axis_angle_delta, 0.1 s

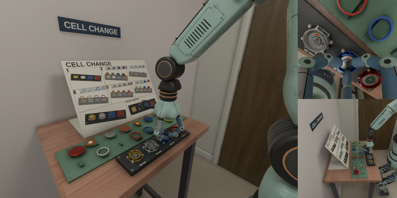R 295 36 886, 1 0 -100, 19 -98 0, 21, tips 0 -19 133, 16 9 132, -16 9 133. Base. Camera 27 396 1179, 67 -67 -31, -70 -71 3

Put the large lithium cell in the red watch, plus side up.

position: 0.4 -0.3 1.3; rotation: 0.00 0.00 -1.00 0.5; gripper: 2.9; thumb: 0.0 -0.4 0.0; index: 0.3 0.2 0.0; middle: -0.3 0.2 0.0
base: 0.0 0.0 0.0
